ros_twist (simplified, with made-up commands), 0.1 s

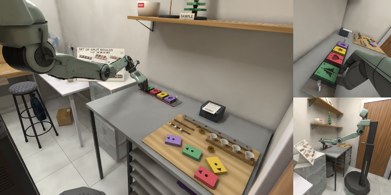R 802 166 37, 30 -3 -95, -9 -100 0, 4, tips 20 39 149, 22 72 150, 8 53 80, -13 50 71. Base. Camera -36 -655 594, 64 60 -48, 70 -71 3

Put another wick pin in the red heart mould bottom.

twist: {linear: {x: -0.013, y: -0.003, z: 0.042}, angular: {x: 0.00, y: 0.00, z: 0.00}}
gripper: {position: 0.005}
thumb: {thumb_x: 0.000, thumb_y: 0.000, thumb_z: 0.000}
index: {index_x: 0.000, index_y: 0.000, index_z: 0.000}
middle: {middle_x: 0.000, middle_y: 0.000, middle_z: 0.000}
ring: {ring_x: 0.000, ring_y: -0.002, ring_z: 0.014}
cmd_vel: {linear: {x: 0.000, y: 0.000}, angular: {z: 0.00}}
